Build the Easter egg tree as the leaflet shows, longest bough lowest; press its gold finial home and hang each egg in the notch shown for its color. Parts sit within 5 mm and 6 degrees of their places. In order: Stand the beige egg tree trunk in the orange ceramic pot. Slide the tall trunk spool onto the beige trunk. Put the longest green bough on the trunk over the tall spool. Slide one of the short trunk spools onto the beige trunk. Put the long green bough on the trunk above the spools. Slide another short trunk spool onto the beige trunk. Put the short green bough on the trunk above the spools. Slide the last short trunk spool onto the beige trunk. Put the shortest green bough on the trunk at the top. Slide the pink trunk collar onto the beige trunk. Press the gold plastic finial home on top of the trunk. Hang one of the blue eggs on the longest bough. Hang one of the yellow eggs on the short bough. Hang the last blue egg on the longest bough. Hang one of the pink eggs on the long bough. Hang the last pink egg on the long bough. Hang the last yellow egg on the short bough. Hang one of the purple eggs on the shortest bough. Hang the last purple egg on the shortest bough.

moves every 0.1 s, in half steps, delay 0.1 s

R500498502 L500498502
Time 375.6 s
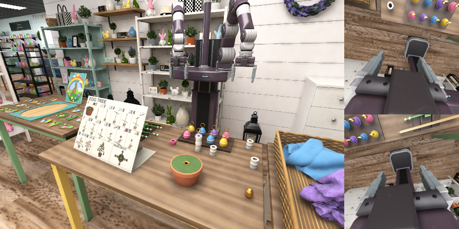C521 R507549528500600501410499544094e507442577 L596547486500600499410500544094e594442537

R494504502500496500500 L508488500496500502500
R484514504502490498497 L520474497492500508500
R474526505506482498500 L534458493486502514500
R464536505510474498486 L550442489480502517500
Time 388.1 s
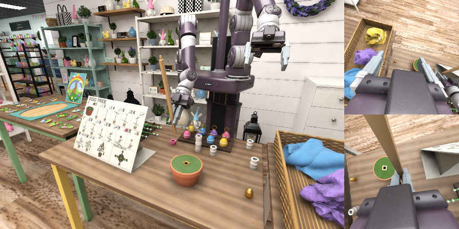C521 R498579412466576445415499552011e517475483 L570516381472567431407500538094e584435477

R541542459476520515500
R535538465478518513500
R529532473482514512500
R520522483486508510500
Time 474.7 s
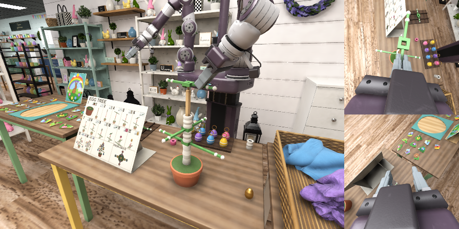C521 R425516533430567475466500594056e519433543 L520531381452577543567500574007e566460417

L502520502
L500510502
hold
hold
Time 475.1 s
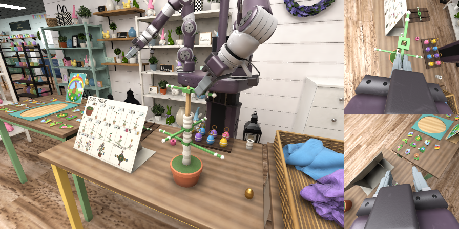C521 R424516533430567475466500594056e519433543 L520535381453577543567500574007e566462416

hold
L502514502
L502536502
L502556502
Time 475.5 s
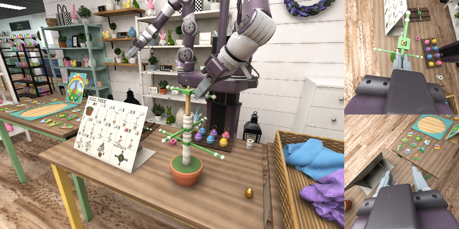C521 R425516533430567475466500594056e519433543 L520538381453577543567500574007e566463415

L502566502
L502560502
L502548502
L500534502
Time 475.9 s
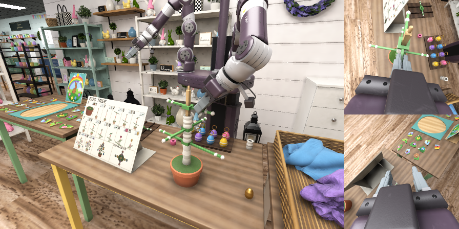C521 R424516533430567475466500594056e519433543 L520552381453576544567500574007e564469411

L500522502
L502512502
L502506502500500500523
L500502502
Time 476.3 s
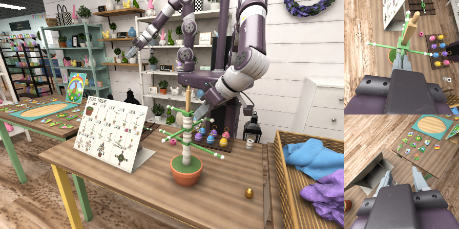C521 R425516533430567475466500594056e519433543 L520556381453577543567500574012e564472410

L500500502
hold
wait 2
L512482494
L522466485498500500500
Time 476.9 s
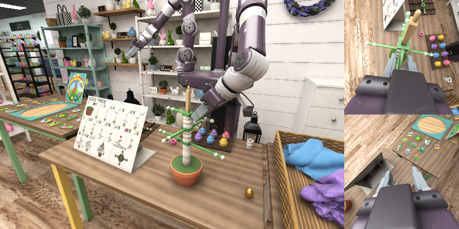C521 R425516533430567475466500594056e519433543 L520557381453577543567500574030e564472409

L530460485498502500500
L534462495496504500500
L538472513492510498500
L541486531488516496503
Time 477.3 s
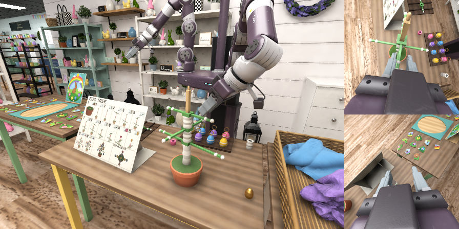C521 R425516533430567475466500594056e519433543 L526549378453577542568501573030e567468411

L549498547484522496500
L560506562480526495507
L564516570476528495500
L562528572476530495505
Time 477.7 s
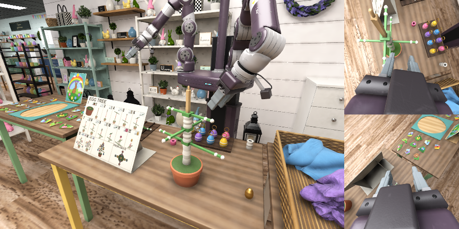C521 R424516533430567475466500594056e519433543 L536549388461584539578508562038e571458418

L558542572478530495500
L556556572480530495505
L552564569480528497500
L548568567482528498505
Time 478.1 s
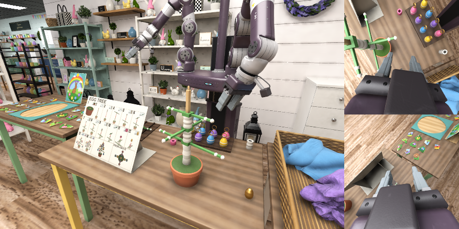C521 R425516533430567475466500594056e519433543 L549558403471591531590515541048e574452427

L546570565484526496500
L546572561486526496504
L546574559488528496500
L548576557488528496500
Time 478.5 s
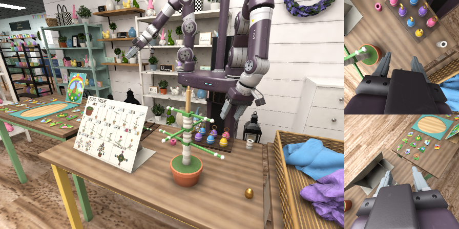C521 R425516533430567475466500594056e519433543 L560575417478594525597517519057e576455426

L551576555490528494500
L555574555492530492500
L557568552494534492500
L559562548498536490500
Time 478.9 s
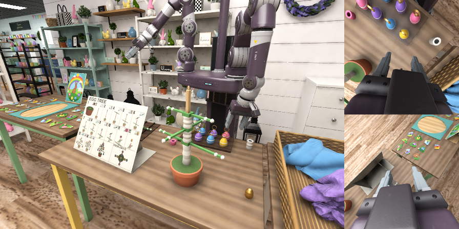C521 R425516533430567475466500594056e519433543 L571592429487597522599515496057e579467421

L557550540500534488500
L555540531502534486500
L551532523506534486500
L548524517508532484500e500546436
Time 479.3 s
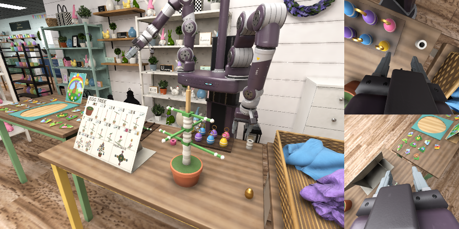C521 R425516533430567475466500594056e519433543 L584604438500597524595507470057e584479415

L542518511508532484500e487540450
L536512509510532482500
L528508503512530482500
L522506499514530482500
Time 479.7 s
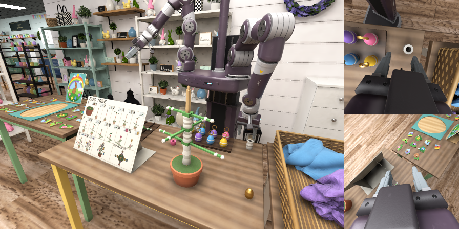C521 R425516533430567475466500594056e518432543 L594608441518594529585500448057e583488403

L514504496516528482500
L506504494516528482500
L496506492518526482500
L490508490519524480500
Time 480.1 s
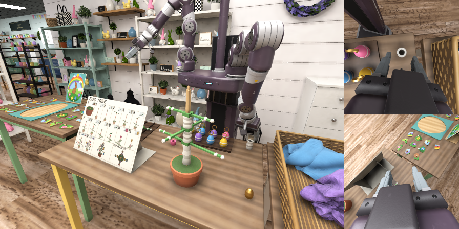C521 R425516533430567475466500594056e518432543 L597609441537586535571497430057e572494398

L486510492516522482500
L486508492514518486500
L488506494512512490500
L492504498508506492500
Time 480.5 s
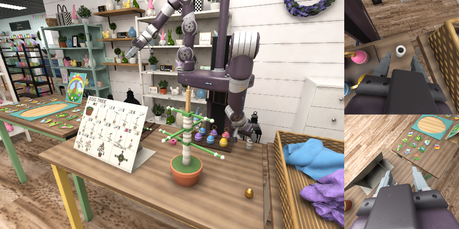C521 R424516533430567475466500594056e518432543 L594612438554575538559499419057e557501400

hold
hold
hold
hold
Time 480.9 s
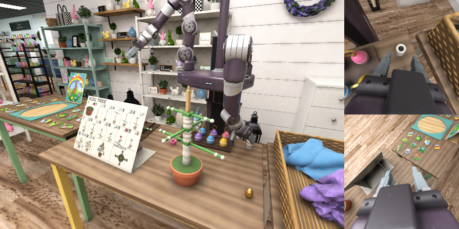C521 R425516533430567475466500594056e518432543 L593612438557572539556500417057e554503401

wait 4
L510512510
L521526521
L529538525
L533542527
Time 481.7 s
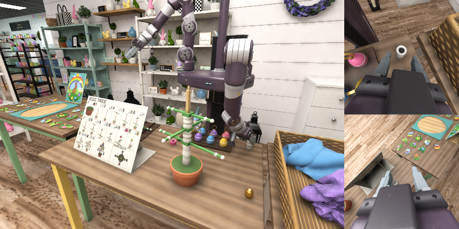C521 R424516533430567475466500594056e518432543 L596615440557572539556500417057e555507400

L527532521
L518522514
L510512508
L506506506
